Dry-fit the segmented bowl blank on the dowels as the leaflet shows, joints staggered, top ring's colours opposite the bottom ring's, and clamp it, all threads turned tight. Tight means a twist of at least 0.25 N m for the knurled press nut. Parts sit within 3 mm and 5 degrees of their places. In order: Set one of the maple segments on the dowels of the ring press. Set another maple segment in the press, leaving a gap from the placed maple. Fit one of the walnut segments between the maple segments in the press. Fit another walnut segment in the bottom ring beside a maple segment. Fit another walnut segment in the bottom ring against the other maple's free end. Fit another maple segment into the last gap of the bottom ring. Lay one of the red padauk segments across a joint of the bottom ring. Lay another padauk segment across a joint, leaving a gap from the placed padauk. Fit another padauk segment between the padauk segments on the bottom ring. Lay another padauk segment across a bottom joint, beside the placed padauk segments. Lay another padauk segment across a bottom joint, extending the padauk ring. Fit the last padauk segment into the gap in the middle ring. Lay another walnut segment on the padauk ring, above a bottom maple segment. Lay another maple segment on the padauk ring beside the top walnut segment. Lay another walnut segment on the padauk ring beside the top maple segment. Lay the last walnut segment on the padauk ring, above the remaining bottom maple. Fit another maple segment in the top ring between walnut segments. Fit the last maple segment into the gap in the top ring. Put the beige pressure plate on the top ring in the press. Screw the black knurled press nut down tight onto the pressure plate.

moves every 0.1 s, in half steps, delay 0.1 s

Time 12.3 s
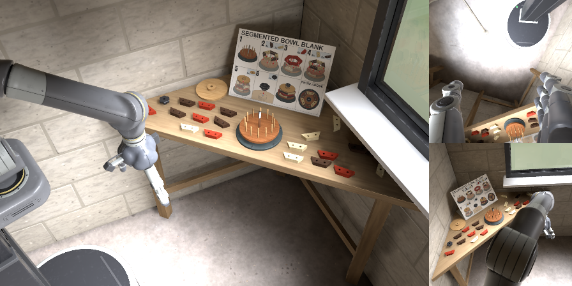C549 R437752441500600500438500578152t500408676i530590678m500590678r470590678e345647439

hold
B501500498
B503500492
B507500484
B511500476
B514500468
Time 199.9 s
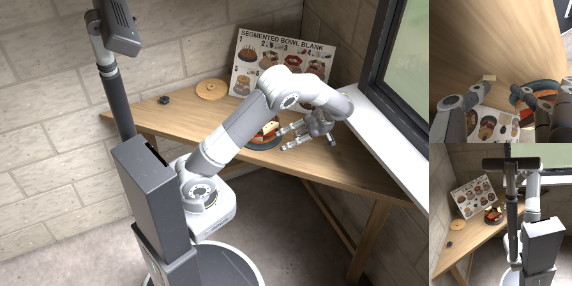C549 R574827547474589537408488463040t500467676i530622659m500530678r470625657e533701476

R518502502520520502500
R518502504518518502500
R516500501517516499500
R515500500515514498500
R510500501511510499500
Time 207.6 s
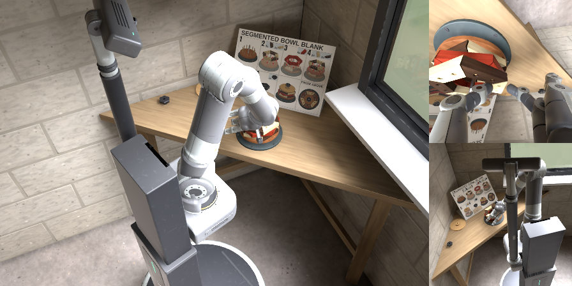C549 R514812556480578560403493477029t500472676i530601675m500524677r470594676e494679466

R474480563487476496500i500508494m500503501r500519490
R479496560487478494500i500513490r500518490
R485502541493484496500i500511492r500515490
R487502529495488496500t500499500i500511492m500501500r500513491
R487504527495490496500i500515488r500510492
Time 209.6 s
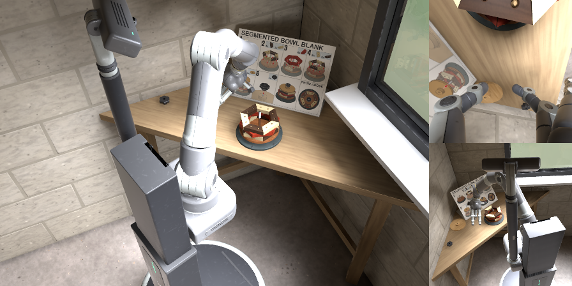C549 R494814599473594520431496428049t500463676i530625657m500535678r470625657e486691509

R449522610490460478500
R450524606492462479500e445582594
R455522591494466479500e437582581
R461522576497470482500e451576562
R476522551499480489500e475556540
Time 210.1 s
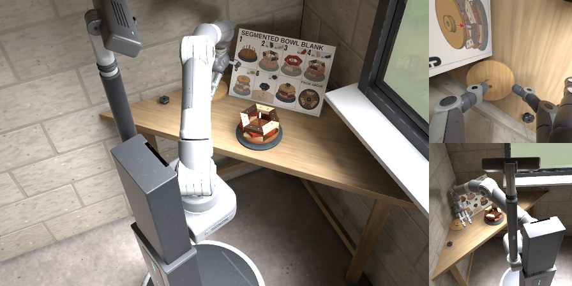C549 R482819626488599503461498408049t500463676i530625657m500535678r470625657e473712534

R489522528502490494500
R496512511503496497500
hold
hold
hold
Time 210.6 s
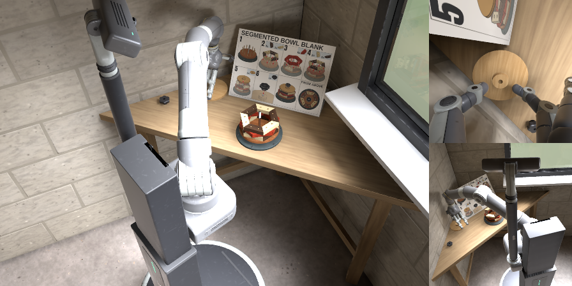C549 R478824634493600502471500404049t500463676i530625657m500535678r470625657e469721541

hold
hold
R498512499
R498524499
R498532499
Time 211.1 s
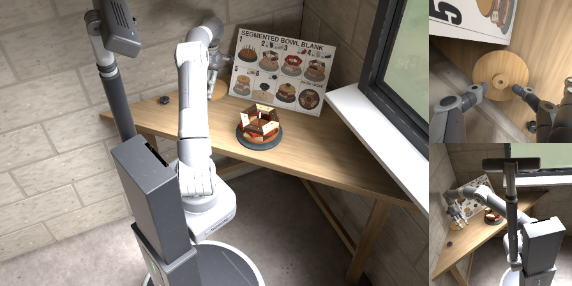C549 R478825634493600502471500404049t500463676i530625657m500535678r470625657e469721541

R501532498t500504500m500496500
R501524498t500505500m500495500
R500516500
Rt500505500m500495500
hold
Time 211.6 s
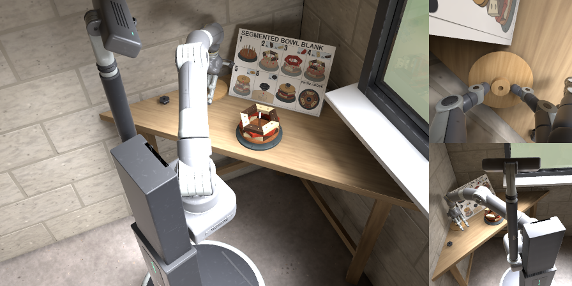C549 R478831634494600502471500404042t500466676i530625657m500531678r470625657e469723542

Rt500505500
Rt500505500m500496500
Rt500510497i500497503m500485495r500498502
R499498497t500520493i500493506m500469488r500494505
R499486497t500528489i500493506m500458480r500493506
R501466498i500492506m500460481r500492506
R503452497t500527489i500492506m500462482r500492506
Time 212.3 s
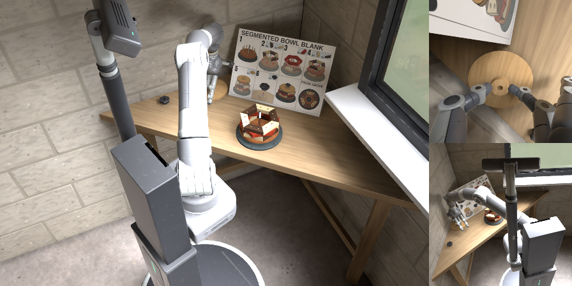C549 R477830634493600502471500404031t500471675i530619662m500525677r470620661e469723542

R506450495t500518494i500492506m500477490r500492506
R506448494t500487506i500509492m500523511r500509492
R509446486i500512490m500523510
R506464487r500511491
R504488495t500493502i500505496
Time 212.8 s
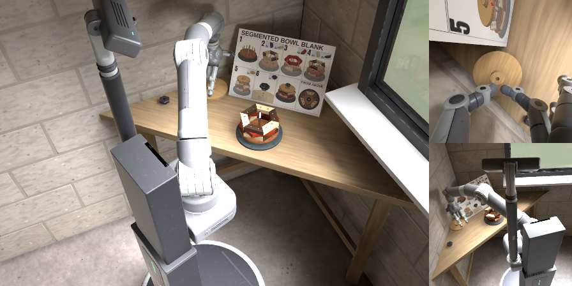C549 R479816632493600502471500404014t500479674i530620661m500516676r470620661e469716537

hold
hold
hold
R499488502t500494500m500506501
R498484506t500490500m500510501
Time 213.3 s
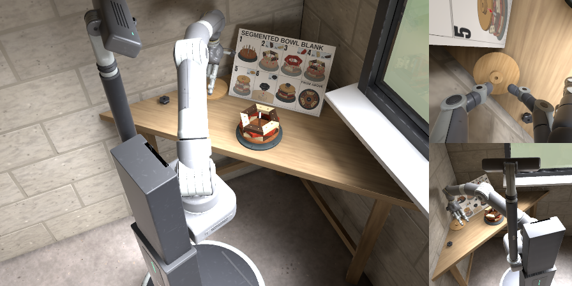C549 R479814631493600502471500404030t500472676i530625657m500525678r470625657e469715537

R494508511t500491500m500509500
R493540515500498500500
R495548515
R497536510
R497524503
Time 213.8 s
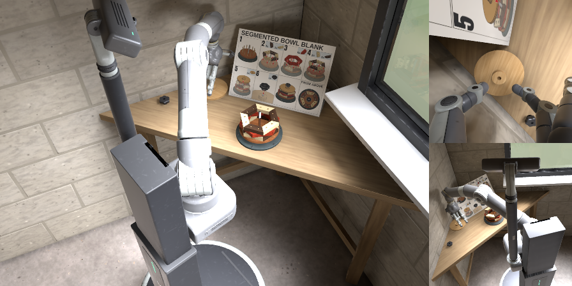C549 R478819634493600501471499404049t500463676i530625657m500535678r470625657e469720540

R498516499
R500508500
hold
hold
hold
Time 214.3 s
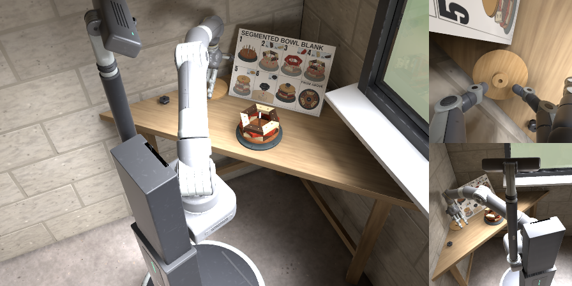C549 R478823635493600502471500404049t500463676i530625657m500535678r470625657e469722541

hold
R501512498
R501526498
R498534499500498500500
R498534499t500505500m500496500
R500526500t500506500m500495500
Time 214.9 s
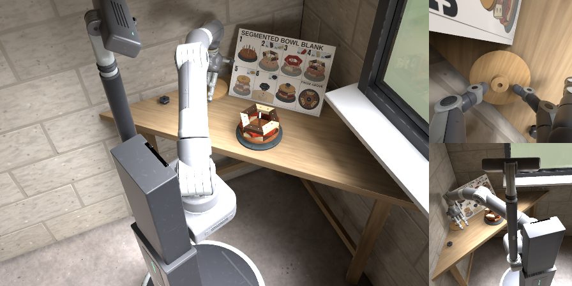C549 R478829635493600502472500404049t500463676i530625657m500535678r470625657e469723542

R500514500
R501510498t500506500m500495500
Rm500495500
hold
Rt500507498i500499501m500492498r500499501
Rt500517494i500494505m500476491r500494505
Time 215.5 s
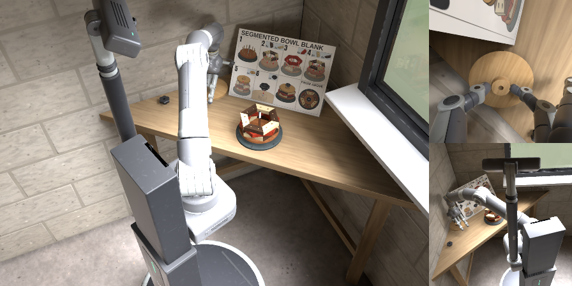C549 R478831635494600503472501404038t500468676i530625657m500529678r470625657e469724543

R501506498t500526490i500493506m500463483r500493506
R500500500500500500500t500525490i500493506m500463483r500493506
R501494498t500524491i500492506m500464484r500492506
R503490497t500523492i500492506m500465485r500492506
R504486493t500522492i500492506m500466485r500492506
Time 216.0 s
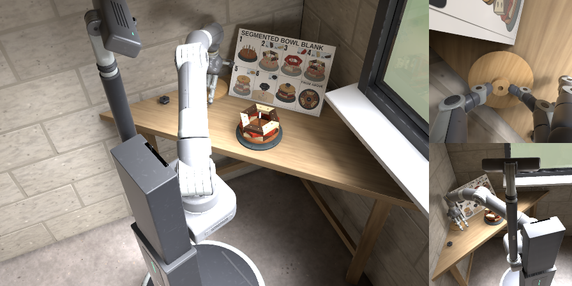C549 R478831635494600503472501404030t500472675i530617664m500526677r470617664e469724542

R505484491i500492505m500467486r500492505
R503482490t500521493i500492505m500468487r500492505
R503482490r500493504
R502488492t500520493i500493504m500469487r500493504
Rm500469488r500494503
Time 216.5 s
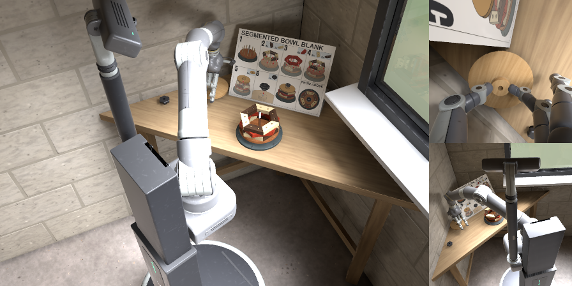C549 R479827633494600503472501404031t500472675i530605672m500526677r470605672e469720540

R500498500t500519493m500471488r500495502
Rt500519494i500497501m500471489r500496502
Rt500518494r500496502
Ri500498501m500472489
R500494500i500497501
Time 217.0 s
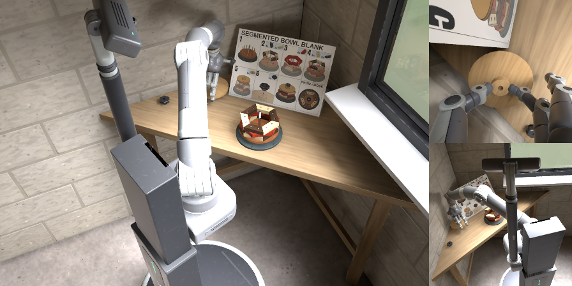C549 R479826632494600503472501404031t500472675i530598675m500526677r470597676e469720540

R500484500t500517494m500473490
R503470499m500474490r500499500
R503460499
R501454498
R501452496
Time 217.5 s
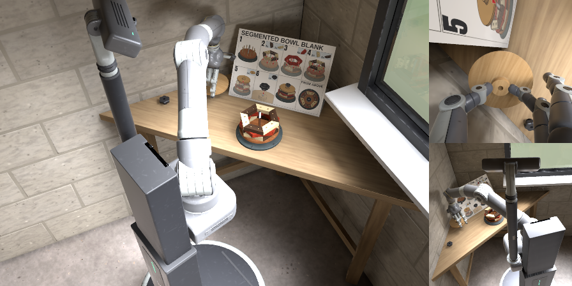C549 R479819632493600503472501404031t500472675i530595676m500526677r470594676e469718539

R504448493
R507442490
R516446476
R530454457
R544466440
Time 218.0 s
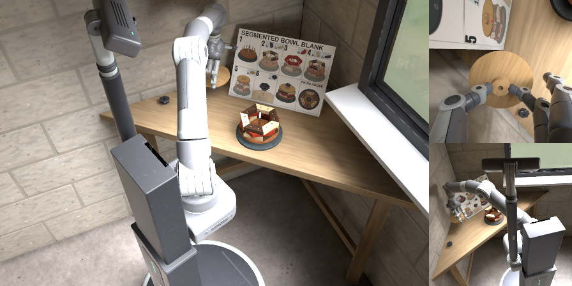C549 R482805628494600503472501404031t500472675i530595676m500526677r470595676e469711533

R551478430
R553486425
R554486421
R558486417
R559486418
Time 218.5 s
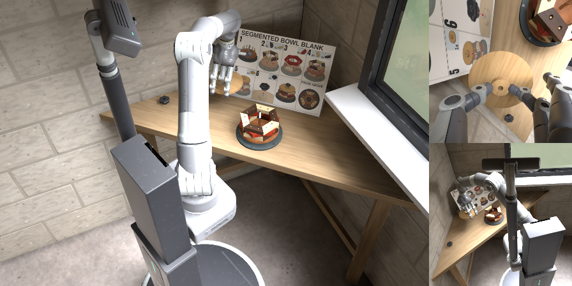C549 R496800608494600504472502404031t500472675i530595676m500526677r470595676e473697519

R558486417
R558486417
R557488419
R556488421
R556488423
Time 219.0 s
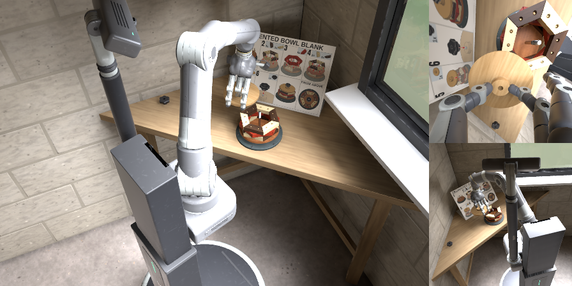C549 R512797585493600504472502404031t500472675i530595676m500526677r470595676e478687503

R553488425
R549490430
R545496439
R534502452
R522508469
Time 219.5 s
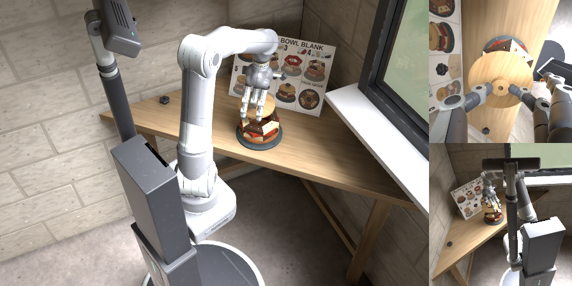C549 R526795566493600504472502404031t500472675i530595676m500526677r470595676e480682492

R511510485
R504504495
hold
hold
hold
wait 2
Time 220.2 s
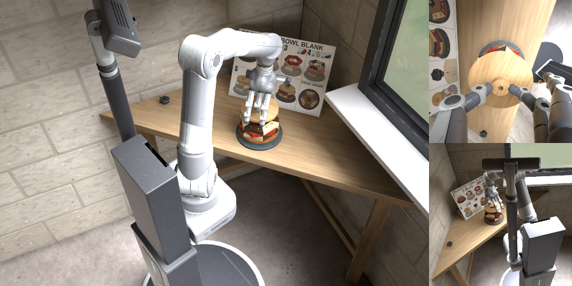C549 R528797563494600503472501404031t500472675i530595676m500526677r470595676e481682490

R498500499499500497500
R498504499
R498506499
R501508498
R501508498
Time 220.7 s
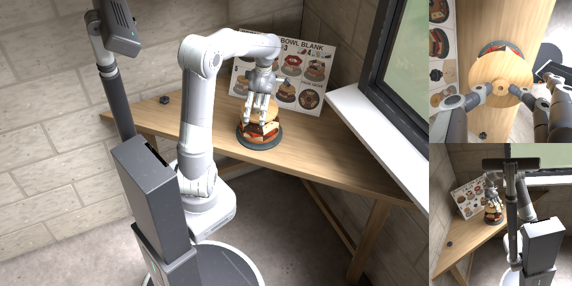C549 R528798563495600502472501404031t500472675i530595676m500526677r470595676e481682491

R500510500
R500510500
R500508500
R500508500
R500508500
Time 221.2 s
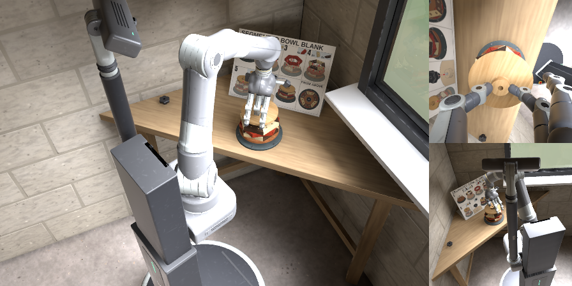C549 R528801563495600502472501404031t500472675i530595676m500526677r470595676e481682492

R500508500
R500508500
R500508500
R500508500
R501510498
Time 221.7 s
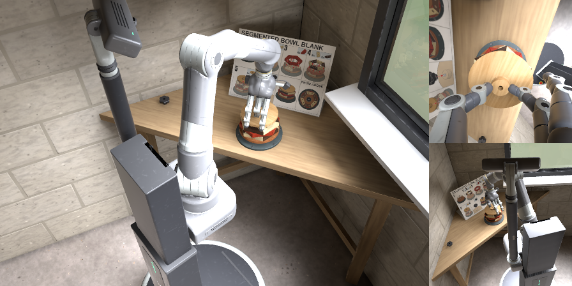C549 R528803563495600502472501404031t500472675i530595676m500526677r470595676e482683493

R501510498
R500508500t500516495i500499500
R500508500
R498508499
R500508500
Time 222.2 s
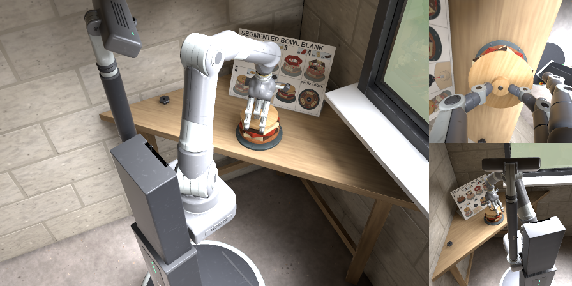C549 R528806563495600502472501404031t500472675i530594676m500526677r470595676e482684495

R500508500m500475491
R500506500
hold
R500502500
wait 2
Rt500508498m500487496
R500500500t500501500m500499500
R500498500t500498500m500501500
R500494500t500497500m500502500
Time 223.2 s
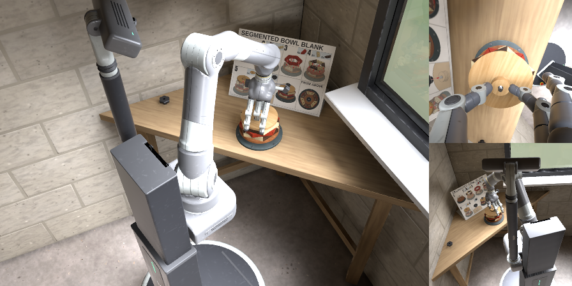C549 R528807563495600502472501404033t500471676i530594676m500527678r470595676e482684495

R500476500t500496500m500503500
R493458502t500494500i500509496m500506500r500509496
R464464516501500503500i500516491r500519490
R432482535500502506500t500496500i500521488r500520489
R412504548499502508500i500519487r500515490
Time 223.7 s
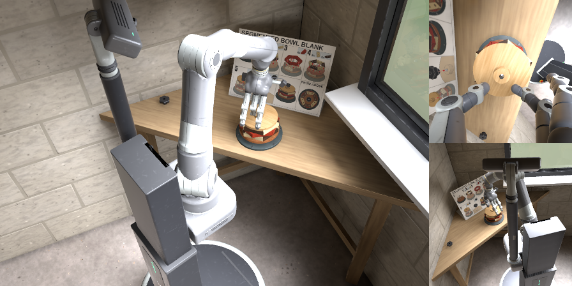C549 R522800566493600503472501404045t500465676i530604671m500534678r470607670e481682492

R402518551501502509500t500495500i500515490m500504500r500509493
R398524552503504509500t500494500i500509493m500505500
R398526552503504511500t500495500i500505496r500506495
R398528552504504514500
R400526552506504514500i500505496r500505496
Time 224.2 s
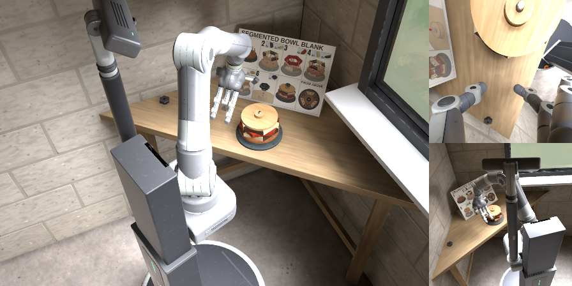C549 R495806580484599504469499405056t500459676i530621661m500539678r470617663e476684498

R400526550506504514500i500505496r500505496
R400526552507506517500r500505496
R400528552507506519500i500501499r500504496e498518533
R400528552508506521500r500503497
R402526551508508521500
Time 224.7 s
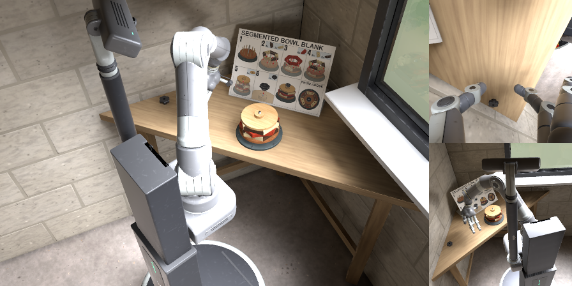C549 R466813595470595510464498407057t500459676i530624658m500539678r470623659e473689508

R402526551508508521500
R400526552512508523500
R402528551513508525500
R415528544511508524500
R432526537511508524500
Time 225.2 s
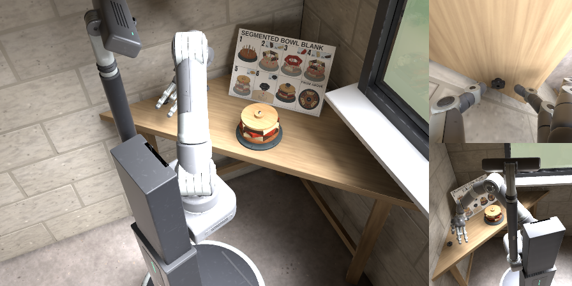C549 R438821609452586519458497409057t500459676i530623658m500539678r470624657e471697519

R455524523509508518500
R477522512507504511500
R492514506
hold
hold
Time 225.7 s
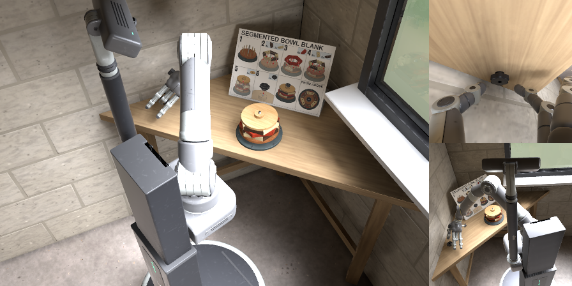C549 R429826614444579525455496411057t500459676i530623658m500539678r470624657e474703525

R501498498
hold
hold
R495510503
R488520505
R484528505
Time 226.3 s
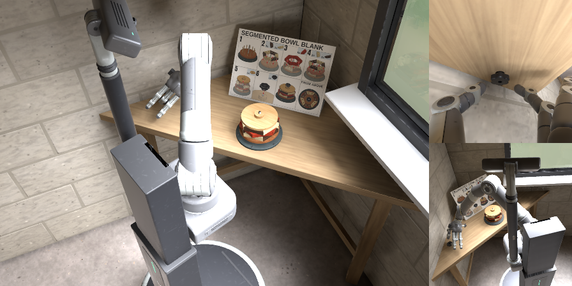C549 R429827614444579525455497411057t500459676i530623658m500539678r470624657e474703526

R486528506t500504500m500496500
R488520505
R493512502t500505500m500496500
R497506501t500505500m500496500
Rt500505500m500496500
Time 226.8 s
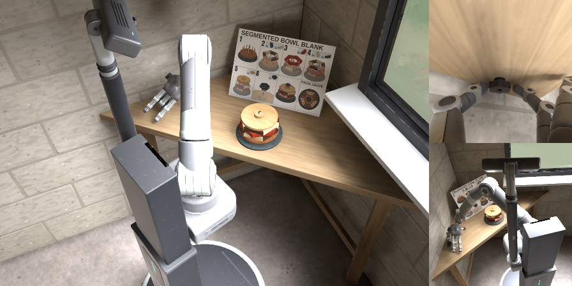C549 R425833615444579525455497411051t500462676i530623658m500536678r470624657e473707530

Rt500505500m500496500
Rt500505499i500501499m500492498r500499501
R501496498t500515495i500498502m500475492r500494505
R503478497t500525491i500494505m500460484r500493506
R511462493t500527490i500491507m500459483r500492506
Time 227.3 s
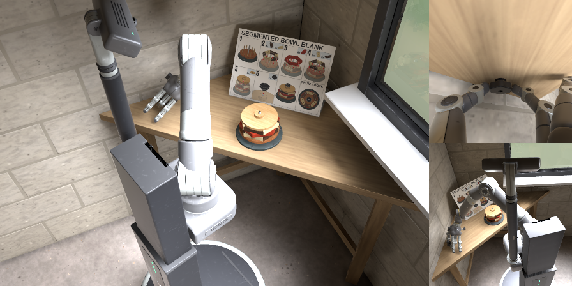C549 R425833615444579525455497411043t500466675i530622660m500532677r470622660e473707530

R536468480t500527490i500491507r500492506
R561482465t500526491i500494505m500462484r500492506
R571494460t500525492i500497502m500463486r500492505
R564500464t500524492m500464486r500492505
R541512475t500523493i500498501m500465487r500492505
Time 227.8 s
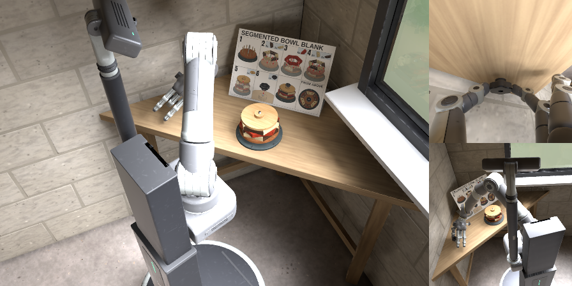C549 R438827607444579526455497411042t500467675i530609670m500532677r470609668e478700523

R522520490i500497502r500492505
R508516496i500497502r500492505
Ri500496502m500466487r500493504
Rt500522493i500498501m500466488
hold
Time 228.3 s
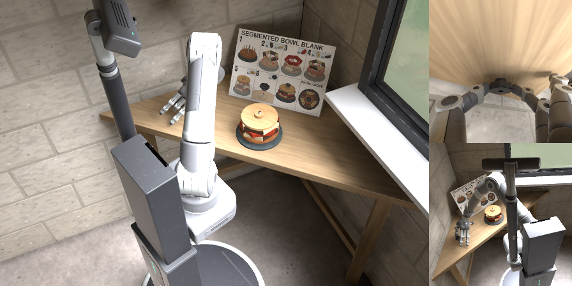C549 R443830605444579526455497411042t500466675i530604672m500531677r470599675e481701523

Ri500497501
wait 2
R500510500i500495502m500467488r500499500
R498518499t500516496i500496502m500475492
R498518499501500498500t500506499i500499500m500491498
R498512499t500501500i500503499m500499500r500501500
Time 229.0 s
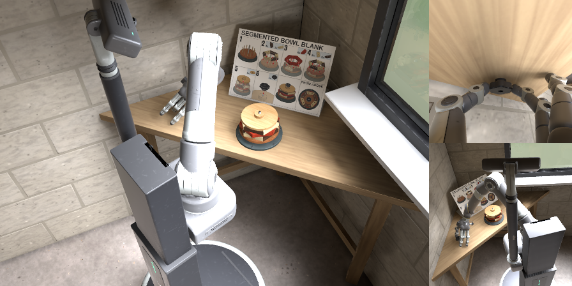C549 R442832605444579525455497411042t500466675i530598675m500532677r470596676e482702524

hold
hold
Ri500522485m500495499r500526482
Rt500507499i500516489m500488498r500521486
Ri500504498r500509494
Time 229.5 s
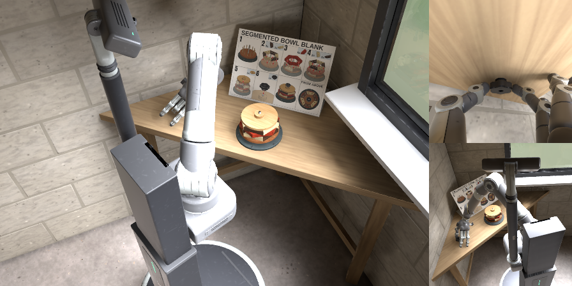C549 R442833605444579525455496411045t500465676i530606671m500534678r470602673e481703525

R502498501t500502499i500490507m500497499r500489508
R502496501t500499500i500486509m500502500r500483511
R500496500t500497500i500493505m500504500r500488508
R500492500t500496500m500504500r500492504
R500476500500498500500t500495500i500498501m500505500
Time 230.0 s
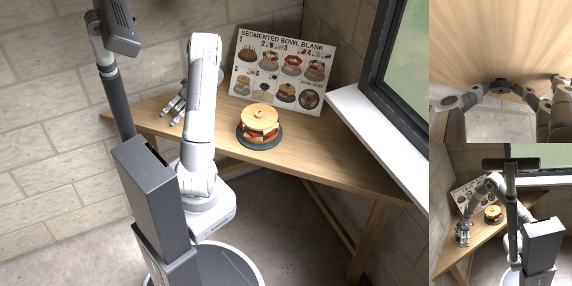C549 R442833605444579526455497411048t500464676i530606671m500535678r470602673e481702524

R500460500499496497500i500503498m500503500r500504498
R498460499498486493500t500497500i500510493r500515491
R497470501496474486500t500498500i500514490r500516490
R499484504493466481500i500512491r500514491
R497492503493462477500i500509492r500512490
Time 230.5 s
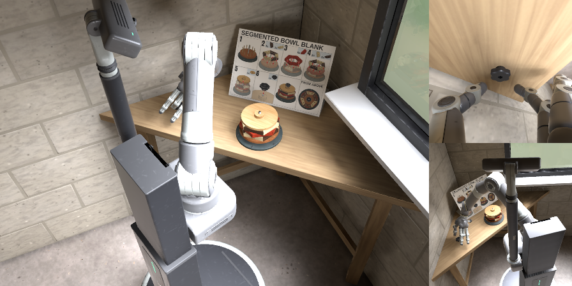C549 R442825605447583518465498406056t500460676i530614666m500539678r470610668e477699521

R497496503496460474500i500505496r500510492
R497496503498458474500i500505496r500507494
R497496501498458474500
R496496501500458473500r500501499
R494496500504458474500i500502498
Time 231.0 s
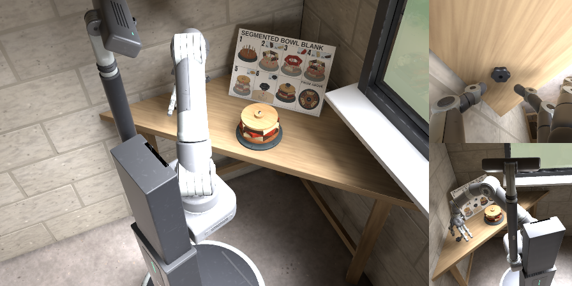C549 R442823605464593498502499400057t500459676i530623658m500539678r470624658e468702525

R494496500506458475500i500502498
R496498499508460475500
R496498499510460476500
R496498499511464478500i500503497
R498502499510470482500
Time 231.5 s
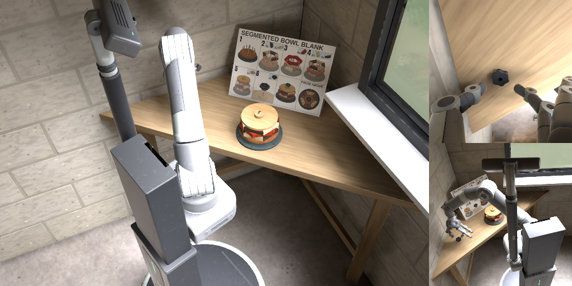C549 R441822605489599495541500409057t500459676i530622659m500539678r470624657e459703525

R499510497506478487500
R499516497504486493500
R501512498503494497500
hold
hold
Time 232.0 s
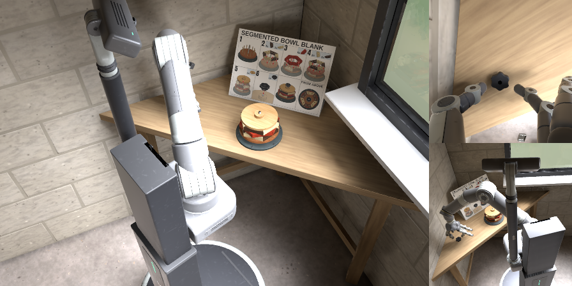C549 R441825605499600500557500418057t500459676i530622659m500539678r470624657e455702523

hold
hold
R498512499e506506508
R498524499500498500500
R500532500
R500530500t500504500i500502498m500496500
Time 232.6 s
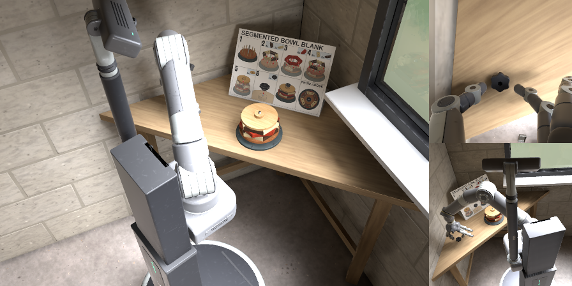C549 R441827605500600500558500418057t500459676i530622659m500539678r470624657e456703524

R501524498t500505500m500495500
R501516498
Rt500505500i500503497m500495500
R500502500t500505500m500495500
Rt500504499i500503497m500493498
